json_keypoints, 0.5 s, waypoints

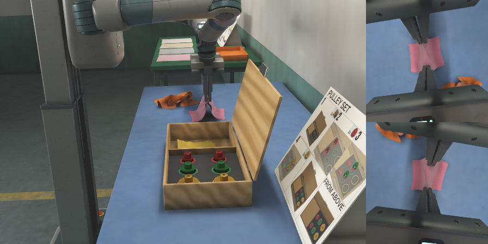R 465 26 895, 1 14 -99, 100 0 1, 5. L 465 122 894, 0 -14 -99, -100 0 0, 2. Base. Camera 350 -1628 1379, 0 94 -33, 100 -2 -4
{"right": {"points": [464.2, 8.5, 1013.7, 452.6, 25.9, 894.9, 477.2, 25.9, 895.1]}, "left": {"points": [465.1, 138.7, 1012.8, 453.7, 122.1, 894.0, 476.0, 122.1, 894.0]}, "base": [0.0, 0.0, 0.000]}

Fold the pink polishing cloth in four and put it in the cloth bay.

{"right": {"points": [460.3, 10.1, 1083.3, 447.2, 26.7, 964.5, 473.2, 26.7, 964.5]}, "left": {"points": [460.7, 138.8, 1082.2, 450.3, 122.3, 963.4, 470.3, 122.3, 963.3]}, "base": [0.0, 0.1, 0.000]}
